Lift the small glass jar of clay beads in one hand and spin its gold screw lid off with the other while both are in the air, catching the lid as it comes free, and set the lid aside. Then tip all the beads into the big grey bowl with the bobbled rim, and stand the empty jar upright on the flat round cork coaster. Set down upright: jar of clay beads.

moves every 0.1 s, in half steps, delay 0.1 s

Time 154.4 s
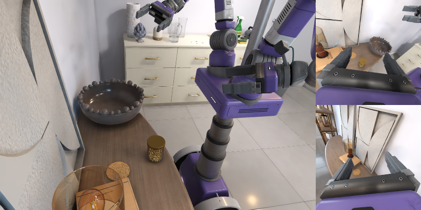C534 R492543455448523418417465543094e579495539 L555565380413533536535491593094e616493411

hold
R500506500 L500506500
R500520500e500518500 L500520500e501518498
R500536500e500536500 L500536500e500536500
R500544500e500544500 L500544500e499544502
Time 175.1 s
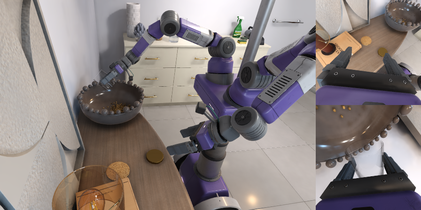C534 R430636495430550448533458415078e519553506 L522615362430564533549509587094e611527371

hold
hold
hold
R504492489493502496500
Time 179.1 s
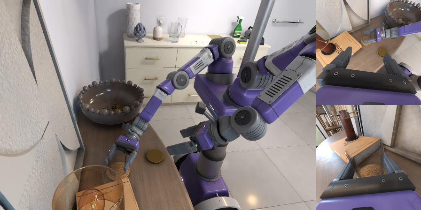C534 R467668378464518408407500536078e533614474 L522615362431564533549509587094e611527371

R502506501499500502516
hold
R500500500500500500500
R500502500
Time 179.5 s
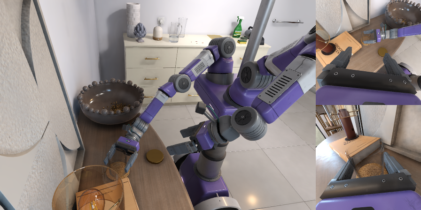C534 R467669378464518408407500536094e536618473 L522615362431564533549509587094e611527371

hold
hold
hold
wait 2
R499500510
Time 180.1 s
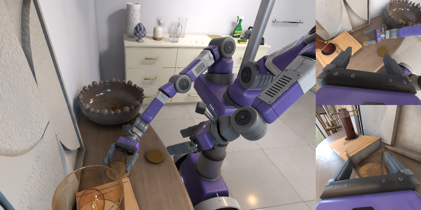C534 R467669378464518408407500536094e536618473 L522615362431564533549509587094e611527370

R504494520e455438515
R510484533503500499500e439410526
R517478544505500497500
R522468549508500496500
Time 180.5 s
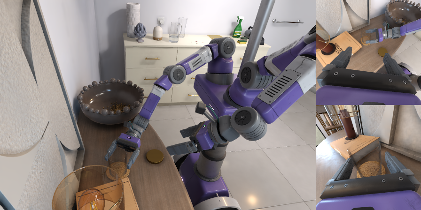C534 R468667383464519409407500536094e528607476 L522615362431564533549509587094e611527371

R523456558515498494500
R524442563521498492500
R524428561528498490500
R524418556532498487500
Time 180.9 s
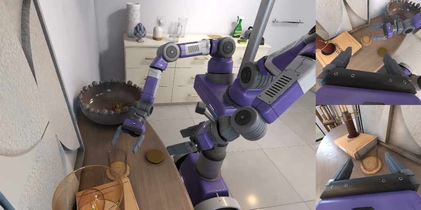C534 R473657396465532412407500536094e518583486 L522615362431564533549509587094e611527371

R520412547532500487500
R517418539529500488500
R512434527522500490500
R507456517515500492500
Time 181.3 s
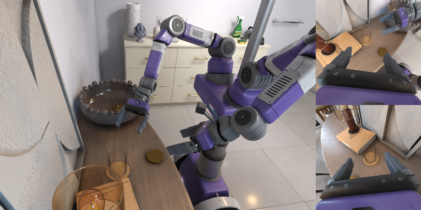C534 R477639406469552421407500536094e521554493 L522615362430564533549509587094e611527371

R504478508509498497500
R499492502
hold
hold
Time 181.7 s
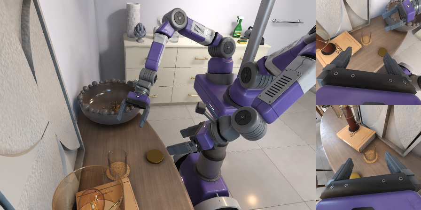C534 R478635407471557424407500536094e523548497 L522615362431564533549509587094e611527371

hold
hold
hold
hold
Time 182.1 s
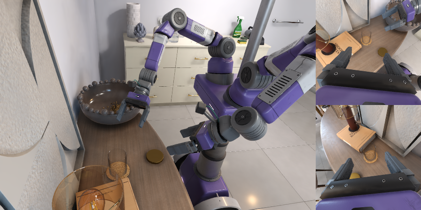C534 R478635407471557423407500536094e523548497 L522615362431564533549509587094e611527371

hold
hold
hold
hold
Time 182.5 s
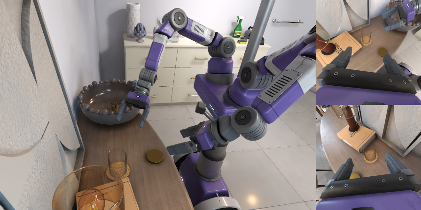C534 R478635407471557423407500536094e523548497 L522615362431564533549509587094e611527371

done
